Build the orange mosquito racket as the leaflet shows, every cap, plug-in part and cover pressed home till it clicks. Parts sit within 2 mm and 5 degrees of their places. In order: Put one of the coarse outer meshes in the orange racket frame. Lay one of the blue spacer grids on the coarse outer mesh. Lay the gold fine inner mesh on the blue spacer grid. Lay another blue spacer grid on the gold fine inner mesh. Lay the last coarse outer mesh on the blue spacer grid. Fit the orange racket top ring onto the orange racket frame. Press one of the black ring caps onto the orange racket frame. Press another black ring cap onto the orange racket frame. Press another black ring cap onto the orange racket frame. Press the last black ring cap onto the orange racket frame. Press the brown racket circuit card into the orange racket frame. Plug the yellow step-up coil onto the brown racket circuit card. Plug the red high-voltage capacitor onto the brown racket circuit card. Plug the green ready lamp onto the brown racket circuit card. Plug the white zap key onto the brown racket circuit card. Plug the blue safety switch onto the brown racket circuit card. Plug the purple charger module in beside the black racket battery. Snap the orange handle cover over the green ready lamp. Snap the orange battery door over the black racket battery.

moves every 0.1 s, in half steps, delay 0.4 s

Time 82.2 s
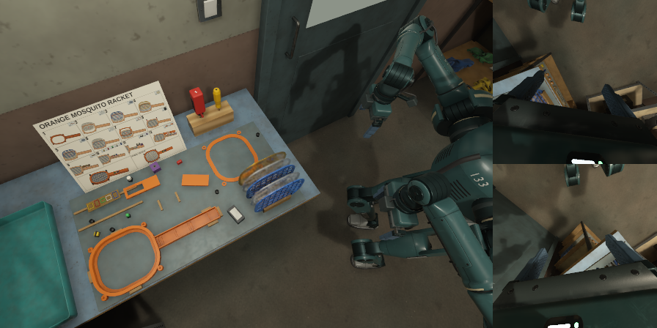C563 R613690391501600501493501400110e651648454 L605687304500600500494500400110e636644237

hold
R500496500 L500494500
R500482500e500482500 L500482500e500482500
R500466500e500464500 L500466500e500464500
R500452500e500454500 L500454500e500456500
R500448500e501454498 L500448500e502454501
R500452500e500458500 L500452500e502458501
R500460500e500462500 L500460500e500460500
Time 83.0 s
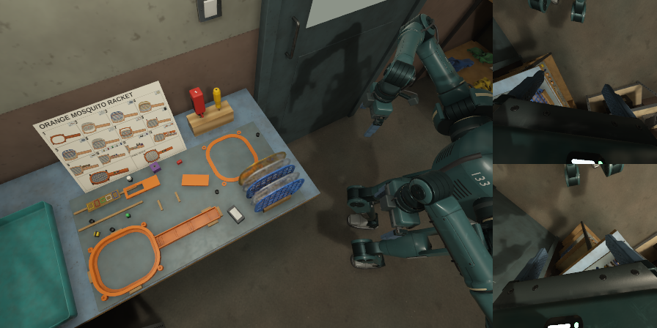C563 R613687391501600501493501400110e651646454 L605684304500600500494500400110e636643237

R500464500e500462500 L500464500e500462500
R500468500e499464502 L500468500e498464499
R500478500e499468502 L500478500e498470499
hold
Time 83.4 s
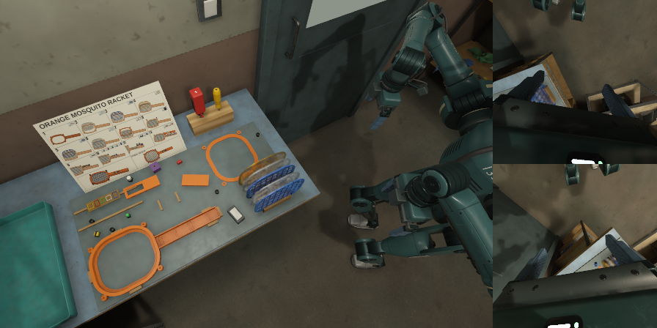C563 R613677391501600500493501400110e651636454 L605673304500600500494500400110e636633238

hold
hold
hold
hold
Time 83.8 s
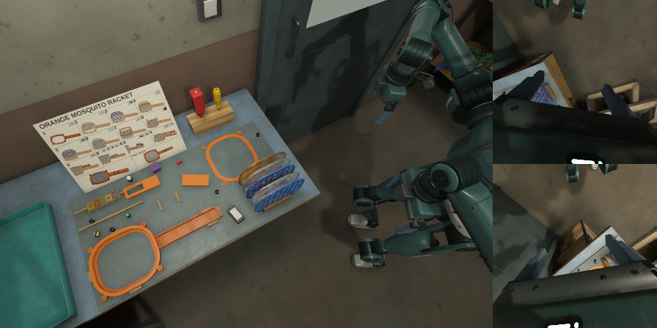C563 R613671391501600501493501400110e651628454 L605667304500600500494500400110e636625237

hold
B501502498
B502504496
B503506494
B504509493
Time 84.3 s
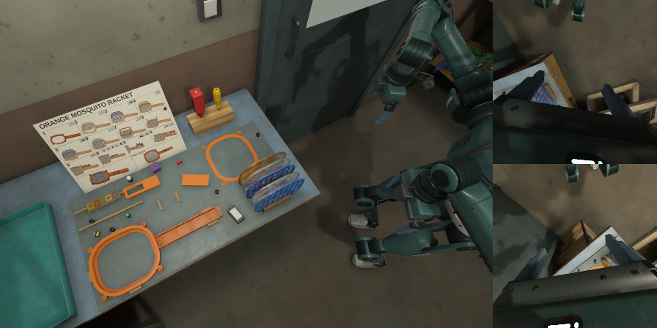C563 R613671391501600501493501400110e651628454 L605667304500600500494500400110e636625237

B505511491
B505513488
B506515486
B507517485
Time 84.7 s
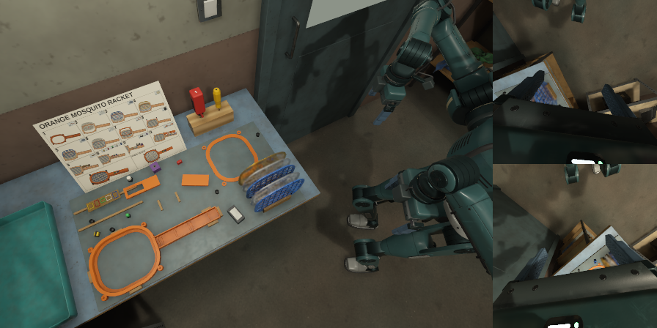C563 R612671391501600501492501400110e652628453 L604667304500600500492500400110e634625237

B509519484
B510521481
B510522479
B511524478
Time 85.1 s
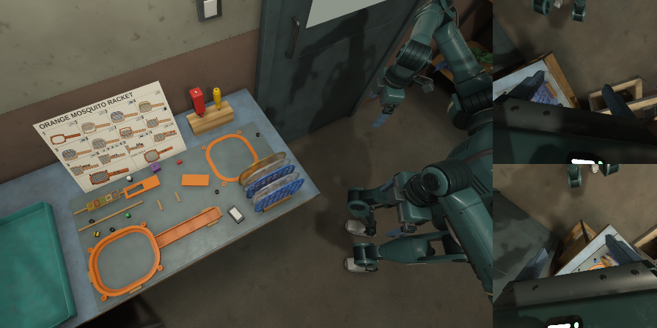C563 R611671388501600500488501401110e653628449 L599667301500600500489500401110e628625234

B512526477
B513528475
B513529473
B514531472
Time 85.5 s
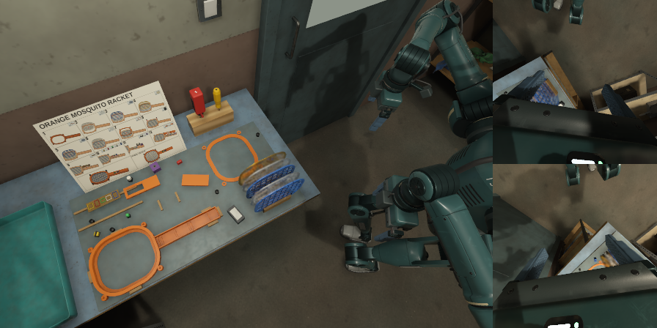C563 R609671385501600500482501402110e654628443 L592667299500600500483500401110e617625229

B515532471
B515533470
B516534469
B517535468
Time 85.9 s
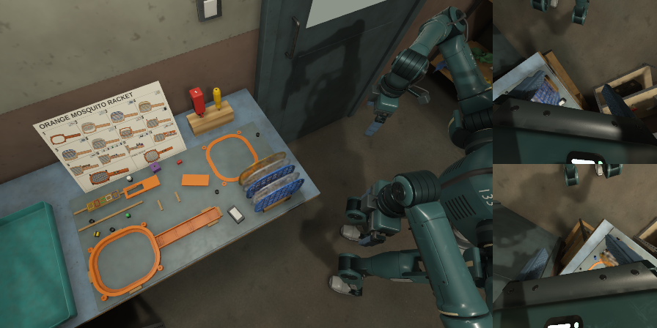C563 R606671380501600500474501403110e656628435 L582667296500600500475500403110e602625225

B517536467
B517537467
B518538466
B518539465
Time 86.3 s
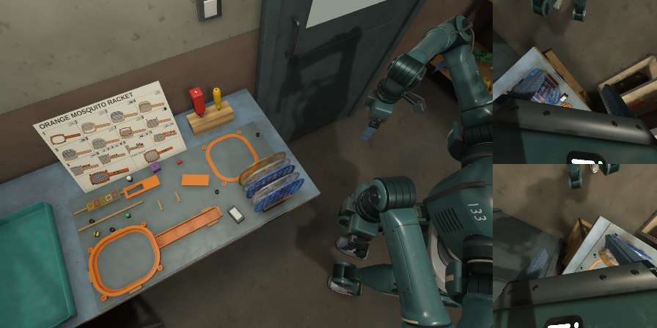C563 R602671375501600500465501406110e657628425 L571667293500600500466500406110e584625221

B518539464
B518539464
B518539465
B519540464
